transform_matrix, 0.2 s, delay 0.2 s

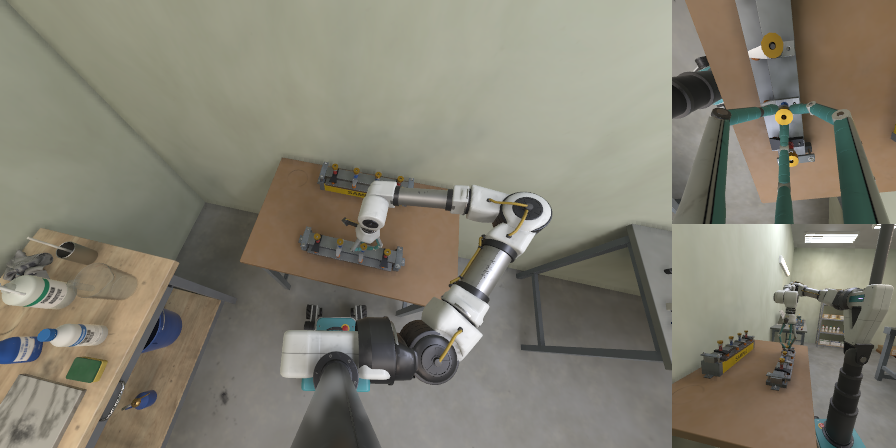R 379 -106 107, 0 0 -100, 63 -78 0, 21, tips 0 -16 199, 13 8 199, -16 10 199. Base. Camera 57 -6 1031, 41 1 -91, 2 -100 0
matrix: 0.776 0.630 0.001 0.379 0.630 -0.776 0.001 -0.106 0.001 0.000 -1.000 0.107; gripper: 0.021; thumb: 0.000 -0.016 0.199; index: 0.013 0.008 0.199; middle: -0.016 0.010 0.199
base: 0.000 0.000 0.000

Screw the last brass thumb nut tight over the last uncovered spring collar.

matrix: 0.915 -0.403 -0.002 0.381 -0.403 -0.915 0.001 -0.107 -0.002 0.000 -1.000 0.106; gripper: 0.006; thumb: 0.000 -0.001 0.194; index: -0.009 -0.001 0.191; middle: 0.006 -0.003 0.190
